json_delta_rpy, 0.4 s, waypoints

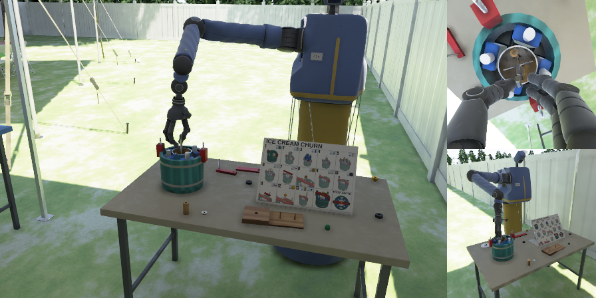R 817 -602 227, 4 -5 -100, 89 -45 6, 20, tips 0 -22 177, 15 20 178, -15 21 178. Base. Camera 2351 190 822, -88 -32 -35, -34 94 1

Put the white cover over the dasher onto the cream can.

{"arm": {"position": {"x": -49.5, "y": -13.0, "z": 56.6}, "rotation": {"roll": 0.4, "pitch": 0.7, "yaw": 9.7}, "grip": 0.23, "thumb": {"thumb_x": 0.0, "thumb_y": -7.9, "thumb_z": 0.0}, "index": {"index_x": 0.0, "index_y": 7.3, "index_z": 0.0}, "middle": {"middle_x": 0.0, "middle_y": 7.3, "middle_z": 0.0}}, "base": {"forward": -0.1, "left": -0.1, "turn_left": 0.0}}
